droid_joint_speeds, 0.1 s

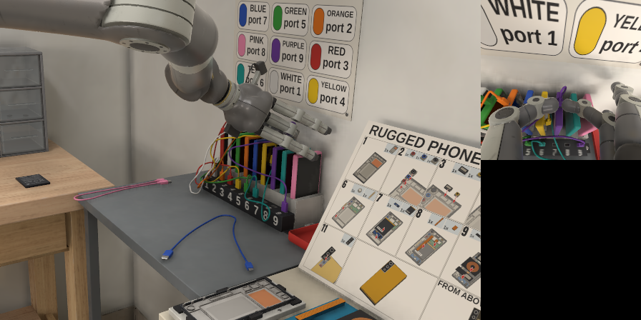R joints 70 91 70 106 36 -64 16, 768 -249 187, 79 -33 -51, -36 -93 6, 4, tips 0 -16 158, 30 99 175, 0 12 160, -30 95 176. Torso joints 913. Base. Camera -263 -810 473, 80 53 -29, 56 -83 4

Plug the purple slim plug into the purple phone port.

[-0.01, 0.01, 0.00, -0.02, 0.00, 0.01, 0.00, 1.00, 0.000, 0.024, -0.019, 0.000, 0.002, -0.011, 0.000, -0.031, -0.030, 0.000, 0.000, 0.000, -0.001, 0.000, 0.000, 0.00]
